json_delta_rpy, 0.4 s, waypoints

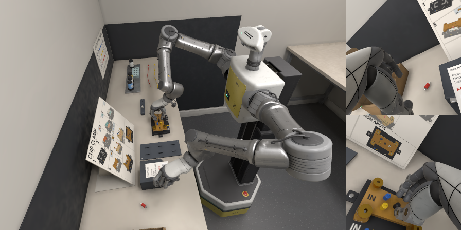R 553 -65 70, 0 0 -100, 98 -18 0, 20, tips 16 33 134, 26 68 136, 7 68 135, -11 44 71. L 565 419 143, 32 11 -94, -89 -32 -34, 34, tips 14 -16 125, 16 -86 127, 7 -47 80, -11 -43 71. Base. Camera 571 818 891, -9 -73 -67, -99 14 -2

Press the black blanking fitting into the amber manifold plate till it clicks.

{"right": {"position": {"x": -0.2, "y": -0.3, "z": -0.7}, "grip": 0.13, "thumb": {"thumb_x": 0.5, "thumb_y": 3.5, "thumb_z": 0.0}, "index": {"index_x": -1.0, "index_y": -5.0, "index_z": 0.0}, "middle": {"middle_x": 0.0, "middle_y": -4.0, "middle_z": 0.0}, "ring": {"ring_x": 0.0, "ring_y": -0.2, "ring_z": 0.2}}, "left": {"position": {"x": 0.2, "y": -0.1, "z": 0.0}, "rotation": {"roll": 0.0, "pitch": 0.1, "yaw": 0.0}, "thumb": {"thumb_x": -0.4, "thumb_y": 0.7, "thumb_z": 0.1}, "index": {"index_x": 0.3, "index_y": 0.3, "index_z": -0.5}, "middle": {"middle_x": 0.0, "middle_y": 0.0, "middle_z": 0.1}, "ring": {"ring_x": 0.0, "ring_y": -0.1, "ring_z": -0.4}}}
